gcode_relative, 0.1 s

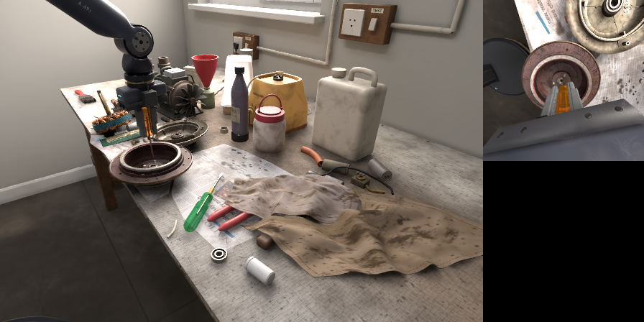R 583 49 128, 0 0 -100, 99 12 0, 19. Base. Camera 348 -702 461, 50 71 -49, 82 -58 0

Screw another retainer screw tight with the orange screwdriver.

G91 G1 X0.0 Y0.0 Z0.0 A0.2 B0.0 C12.7 S0.1
